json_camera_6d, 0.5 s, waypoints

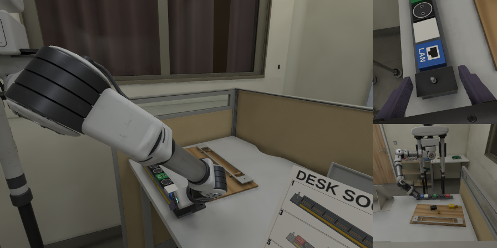R -10 256 662, -32 53 78, 88 -13 46, 70. Base. Camera 480, -1 -96 -29
{"arm": {"position": [-0.010, 0.256, 0.662], "rotation": [-0.347, -0.835, 0.426, 0.880, -0.132, 0.456], "gripper": 0.070}, "base": [0.000, 0.000, 0.000]}

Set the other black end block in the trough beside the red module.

{"arm": {"position": [-0.009, 0.230, 0.659], "rotation": [-0.328, -0.833, 0.445, 0.894, -0.121, 0.431], "gripper": 0.070}, "base": [0.000, 0.000, 0.000]}
